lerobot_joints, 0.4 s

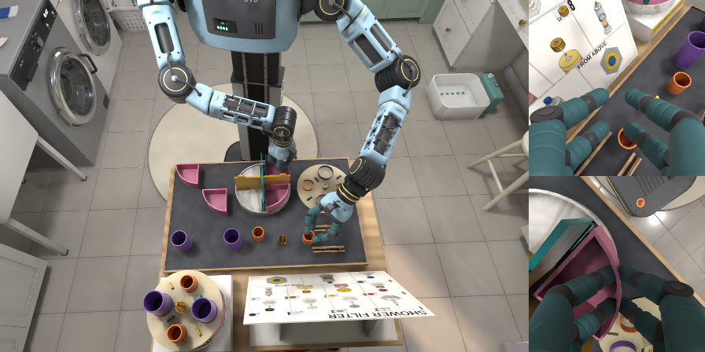R joints 60 -14 -99 69 63 -80 -58, 329 155 94, -1 0 -100, -83 56 0, 0, tips 18 -5 131, 19 7 131, -19 7 131, -19 -6 130. L joints 27 54 -37 87 81 -43 57, 584 280 167, 54 -46 -71, -64 -77 0, 14, tips 18 15 131, 19 -15 131, -19 -15 131, -19 15 131. Torso joints 881. Base. Camera 886 197 1034, -47 -8 -88, -15 99 -1
{"right_j1.pos": 60.4, "right_j2.pos": -14.2, "right_j3.pos": -98.8, "right_j4.pos": 69.3, "right_j5.pos": 63.3, "right_j6.pos": -79.6, "right_j7.pos": -57.8, "right_grip.pos": 0, "right_thumb_x.pos": 18.2, "right_thumb_y.pos": -5.3, "right_thumb_z.pos": 130.5, "right_index_x.pos": 18.6, "right_index_y.pos": 7.3, "right_index_z.pos": 130.7, "right_middle_x.pos": -18.6, "right_middle_y.pos": 6.6, "right_middle_z.pos": 130.7, "right_ring_x.pos": -18.6, "right_ring_y.pos": -6.2, "right_ring_z.pos": 130.5, "left_j1.pos": 27.1, "left_j2.pos": 54.4, "left_j3.pos": -37.3, "left_j4.pos": 87.0, "left_j5.pos": 81.4, "left_j6.pos": -43.5, "left_j7.pos": 57.4, "left_grip.pos": 12, "left_thumb_x.pos": 18.4, "left_thumb_y.pos": 14.7, "left_thumb_z.pos": 130.9, "left_index_x.pos": 18.6, "left_index_y.pos": -15.0, "left_index_z.pos": 131.3, "left_middle_x.pos": -18.6, "left_middle_y.pos": -14.9, "left_middle_z.pos": 130.9, "left_ring_x.pos": -18.6, "left_ring_y.pos": 14.6, "left_ring_z.pos": 130.6, "t1.pos": 881.0, "forward.pos": 0.0, "left.pos": 0.0, "turn_left.pos": 0.0}

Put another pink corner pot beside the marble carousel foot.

{"right_j1.pos": 60.3, "right_j2.pos": -14.1, "right_j3.pos": -99.1, "right_j4.pos": 69.0, "right_j5.pos": 63.0, "right_j6.pos": -79.2, "right_j7.pos": -58.1, "right_grip.pos": 0, "right_thumb_x.pos": 18.3, "right_thumb_y.pos": 13.8, "right_thumb_z.pos": 119.5, "right_index_x.pos": 18.6, "right_index_y.pos": -22.1, "right_index_z.pos": 111.1, "right_middle_x.pos": -18.6, "right_middle_y.pos": -21.7, "right_middle_z.pos": 112.2, "right_ring_x.pos": -18.6, "right_ring_y.pos": 22.0, "right_ring_z.pos": 112.0, "left_j1.pos": 27.1, "left_j2.pos": 54.4, "left_j3.pos": -37.3, "left_j4.pos": 87.0, "left_j5.pos": 81.4, "left_j6.pos": -43.4, "left_j7.pos": 57.3, "left_grip.pos": 12, "left_thumb_x.pos": 18.3, "left_thumb_y.pos": 15.1, "left_thumb_z.pos": 130.9, "left_index_x.pos": 18.6, "left_index_y.pos": -15.1, "left_index_z.pos": 131.2, "left_middle_x.pos": -18.6, "left_middle_y.pos": -15.2, "left_middle_z.pos": 131.0, "left_ring_x.pos": -18.6, "left_ring_y.pos": 14.4, "left_ring_z.pos": 130.6, "t1.pos": 881.0, "forward.pos": 0.0, "left.pos": -0.1, "turn_left.pos": 0.0}
